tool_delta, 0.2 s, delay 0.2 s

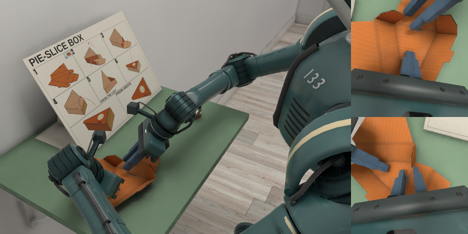R -114 601 636, -63 77 -7, -10 1 99, 18. L -144 618 567, 25 83 50, 88 3 -48, 0. Base. Camera 635, 1 58 81, 100 -1 0

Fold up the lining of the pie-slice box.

R475537473481498528527 L492502512499498499501 B500500500
